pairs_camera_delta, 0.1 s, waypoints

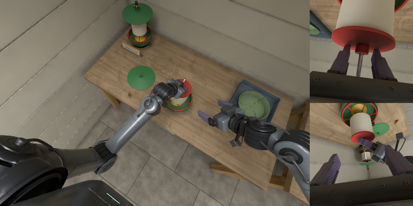R 237 24 594, -32 -33 89, -89 43 -16, 94. L 149 -92 767, 55 -23 81, -68 -68 27, 46. Base. Camera 904, 0 -36 -93

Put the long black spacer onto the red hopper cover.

R: position x=+0 y=+0 z=+1 rotation rx=-0.3 ry=+0.0 rz=+0.4 | L: position x=-23 y=+9 z=-25 rotation rx=-0.1 ry=+0.0 rz=+0.0 | base forward=+0 left=+0 turn_left=+0.0
